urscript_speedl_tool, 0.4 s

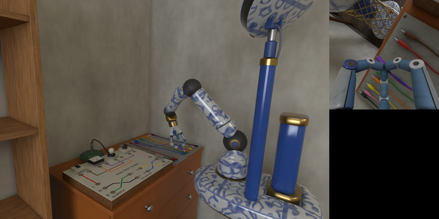R 123 469 1199, 33 92 -21, -75 39 53, 5, tips 0 -10 130, 9 5 130, -9 5 131. Base. Camera 1439, 1 18 98, 100 -4 0

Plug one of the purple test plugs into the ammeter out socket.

speedl(in_tool([-0.001, -0.107, -0.221, -0.53, -0.01, 0.01]), a=5)
rq_move(255)
set_thumb([0.000, 0.002, 0.000])
set_index([-0.004, -0.002, 0.000])
set_middle([0.004, -0.004, -0.001])
set_base([0.000, 0.000, 0.000])
